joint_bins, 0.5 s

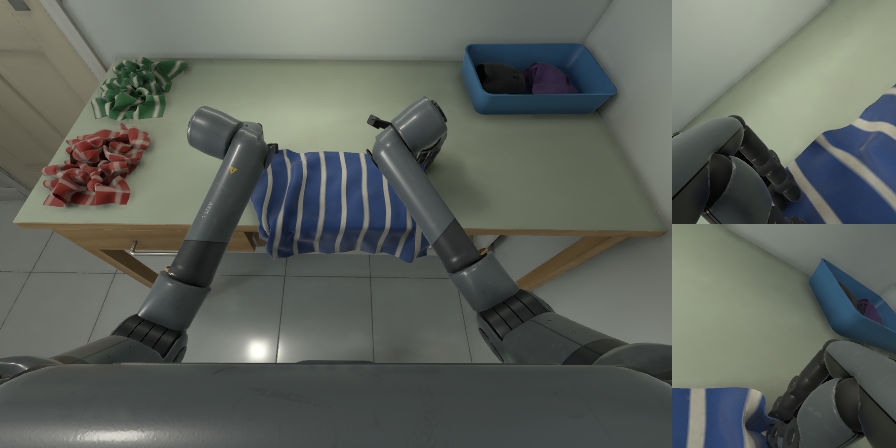R joints 21 12 -25 93 -14 -88 63, 609 -187 817, 0 0 -100, 82 -57 0, 0, tips 16 34 123, 23 46 124, 6 48 125, -13 48 121. L joints 14 12 -17 101 1 -73 24, 608 184 817, 4 0 -100, -100 -1 -4, 14, tips 17 -18 123, 24 -49 124, 6 -48 125, -13 -48 121. Torso joints 632. Base. Head 0 60. Camera 115 0 1370, 50 0 -87, 0 -100 0

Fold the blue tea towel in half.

128 128 128 128 128 128 128 0 128 128 128 128 128 128 128 128 128 128 128 128 128 128 128 128 128 128 128 0 130 105 120 127 140 123 128 134 125 128 128 128 128 128 128 128 128 128
